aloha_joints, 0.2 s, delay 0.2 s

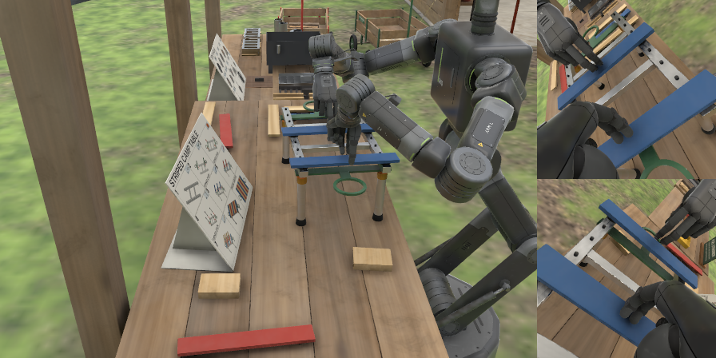R joints 61 25 -48 103 83 -92 -28, 404 -38 1031, 1 -7 -100, -7 100 -7, 56, tips 15 10 124, 23 81 125, 6 82 125, -10 41 65, -22 39 60. L joints 57 56 -40 110 99 -91 -38, 386 230 1047, 0 11 -99, -6 99 11, 59, tips 15 -10 125, 24 -83 126, 7 -84 126, -10 -40 66, -21 -39 59. Torso joints 342. Base. Camera 617 1492 1717, -1 -86 -51, -100 2 -1
[0.989, 0.982, -0.700, 1.924, 1.732, -1.590, -0.671, 0.61, 0.015, -0.010, 0.125, 0.024, -0.083, 0.126, 0.007, -0.084, 0.126, -0.010, -0.040, 0.066, -0.021, -0.039, 0.059, 1.059, 0.444, -0.834, 1.806, 1.455, -1.608, -0.485, 0.58, 0.015, 0.010, 0.124, 0.023, 0.081, 0.125, 0.006, 0.082, 0.125, -0.010, 0.041, 0.065, -0.022, 0.039, 0.060, 0.342, 0.000, 0.000, 0.000]

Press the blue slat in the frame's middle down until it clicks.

[0.986, 1.046, -0.659, 1.887, 1.787, -1.624, -0.744, 0.62, 0.015, -0.010, 0.125, 0.024, -0.084, 0.126, 0.006, -0.084, 0.126, -0.010, -0.040, 0.066, -0.021, -0.040, 0.059, 1.161, 0.495, -0.768, 1.814, 1.569, -1.729, -0.457, 0.62, 0.015, 0.010, 0.124, 0.024, 0.084, 0.125, 0.006, 0.084, 0.125, -0.010, 0.041, 0.065, -0.021, 0.039, 0.060, 0.342, 0.000, 0.000, 0.000]
